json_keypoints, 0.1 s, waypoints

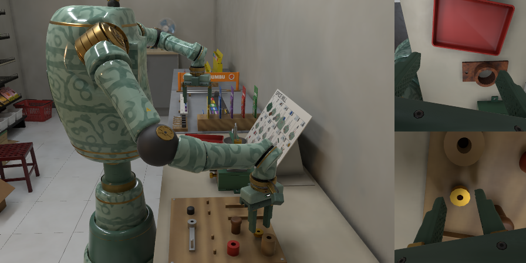R 450 -350 866, 0 0 -100, -90 -43 0, 38. L 308 332 1040, 0 0 -100, 97 -26 0, 98. Base. Camera 242 -1132 1431, 4 94 -34, 100 -4 0
{"right": {"points": [449.9, -349.6, 986.2, 476.1, -337.1, 866.2, 423.7, -362.1, 866.2]}, "left": {"points": [307.5, 332.0, 1160.4, 364.7, 317.0, 1040.4, 250.5, 347.2, 1040.4]}, "base": [0.0, 0.0, 0.000]}

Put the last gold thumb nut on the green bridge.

{"right": {"points": [448.4, -346.7, 963.7, 473.4, -332.1, 843.6, 423.1, -361.1, 843.7]}, "left": {"points": [307.7, 331.1, 1160.0, 365.0, 316.9, 1040.0, 250.7, 346.9, 1040.1]}}
